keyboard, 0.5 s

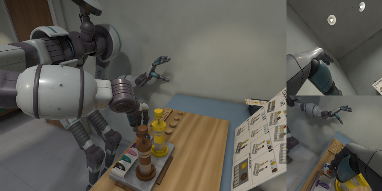R -39 416 581, 2 100 4, 48 -5 88, 0, tips 21 49 153, 34 66 154, 9 67 154. L 143 294 1070, 87 2 -50, 3 100 8, 119, tips 21 14 152, 30 -130 154, 6 -130 154. Base. Camera 543, -2 40 92, 100 5 0

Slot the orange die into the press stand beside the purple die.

R> d2 f16 w2
